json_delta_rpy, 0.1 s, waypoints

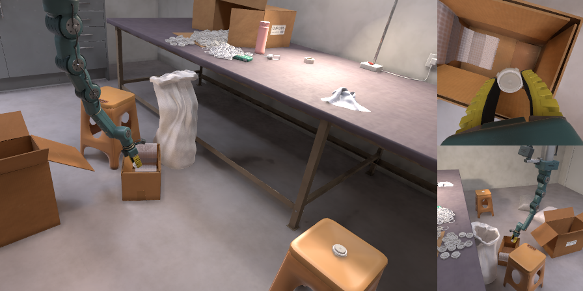R 301 2 208, 33 0 -95, 0 -100 0, 42. Base. Camera -421 -1367 1243, 61 61 -50, 75 -66 11

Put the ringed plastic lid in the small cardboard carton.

{"arm": {"position": {"x": -0.3, "y": -1.4, "z": -10.0}, "grip": 0.42}, "base": {"forward": 0.2, "left": -0.1, "turn_left": 0.0}}
